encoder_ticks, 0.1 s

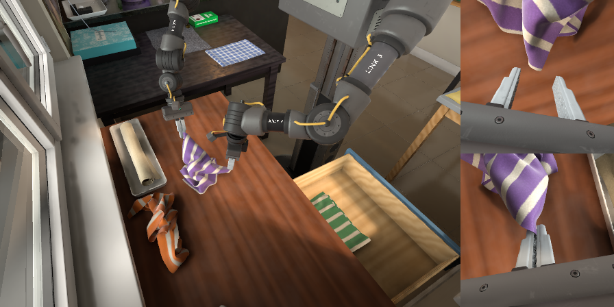R joints 72 19 -125 65 -20 11 58, 585 -127 878, 12 46 -88, 99 -9 9, 2. L joints 44 13 -68 74 -72 -46 95, 479 77 861, 10 -8 -99, -60 -80 1, 47. Torso joints 940. Camera 783 602 1606, -32 -57 -76, -86 51 -1
2862,2265,626,2787,1823,2172,2705,2,2548,2191,1272,2890,1225,1528,3128,47,940

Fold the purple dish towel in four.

2862,2265,625,2787,1823,2173,2705,0,2573,2134,1258,2766,1217,1550,3094,47,940
